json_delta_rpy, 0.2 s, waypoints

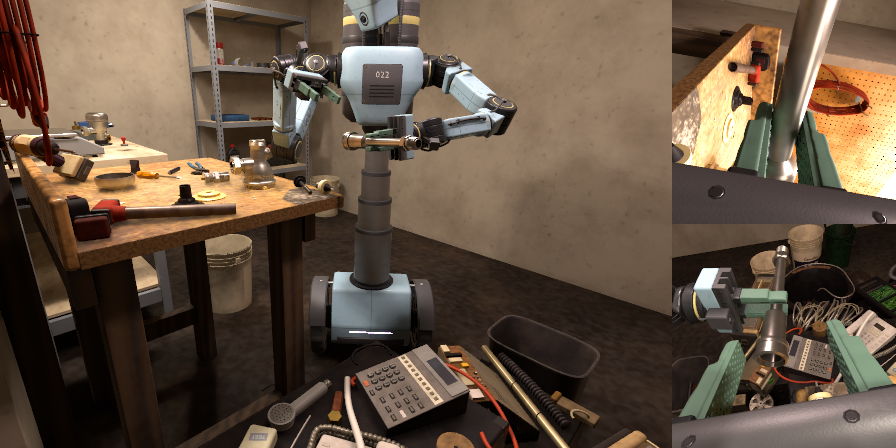R 479 -171 1151, 67 63 -40, 71 -70 9, 66. L 594 -50 1049, 59 -81 -7, -2 -10 99, 20. Camera 1536 -90 1154, -95 -4 -32, -5 100 1

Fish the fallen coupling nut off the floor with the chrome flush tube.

{"right": {"position": {"x": 13.6, "y": -0.2, "z": 3.1}, "rotation": {"roll": 10.0, "pitch": 3.4, "yaw": -5.2}}, "left": {"position": {"x": 18.6, "y": -14.4, "z": 28.5}, "rotation": {"roll": -8.7, "pitch": 8.2, "yaw": 1.9}, "grip": 0.00}}
